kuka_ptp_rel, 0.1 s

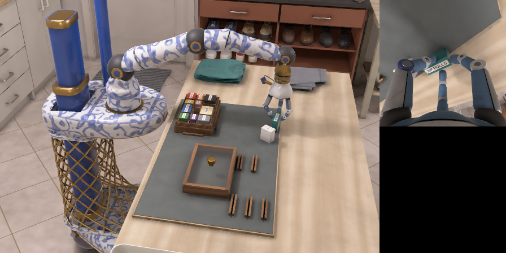R joints 1 59 5 44 -5 77 -18, 691 4 71, 0 0 -100, 94 35 0, 33, tips 0 -24 147, 21 12 146, -22 12 146. Torso joints 496. Base. Camera 641 -1584 1038, -16 82 -55, 98 19 0

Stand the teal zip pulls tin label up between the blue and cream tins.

PTP_REL {A1 0.00, A2 0.03, A3 0.00, A4 -0.05, A5 0.00, A6 0.03, A7 0.00}
GRIP(13.7)
SET_thumb({thumb_x 0.0, thumb_y 3.4, thumb_z 0.1})
SET_index({index_x -2.1, index_y -1.6, index_z 0.1})
SET_middle({middle_x 2.1, middle_y -1.1, middle_z 0.0})
